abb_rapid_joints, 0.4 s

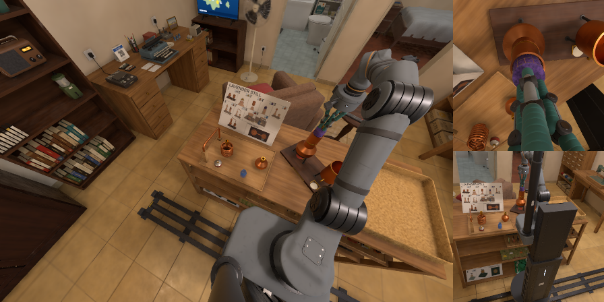R joints 14 -17 38 67 -26 89 -24, 651 -18 1101, 0 0 -100, 0 -100 0, 13. Torso joints 840. Base. Camera 2 198 1660, 48 23 -85, 43 -90 0
MoveAbsJ [14.4,-17.1,38.0,66.7,-26.3,89.5,-23.6], vmax, fine, tool0;
g_MoveTo 12.6;
Set_torso [840.0];
Set_base [0.0,0.0,0.0];

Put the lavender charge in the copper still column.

MoveAbsJ [14.8,-17.6,38.2,68.6,-25.2,86.8,-22.5], vmax, fine, tool0;
g_MoveTo 8.4;
Set_base [0.0,0.1,0.0];
